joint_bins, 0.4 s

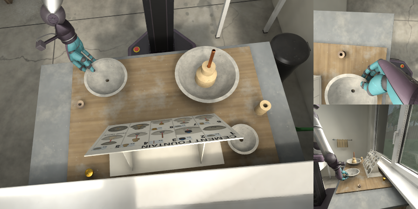R joints 60 47 13 103 22 31 49, 436 -268 94, 51 66 -56, -18 -55 -81, 5, tips 15 38 124, 22 59 125, 3 58 126, -12 53 122, -27 54 110. Torso joints 742. Base. Camera 876 31 871, -34 -5 -94, 2 100 -6

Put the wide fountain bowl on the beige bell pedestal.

107 96 137 145 119 147 130 0 128 128 128 128 128 128 128 128 128 128 124 126 128 128 128 128 128 128 128
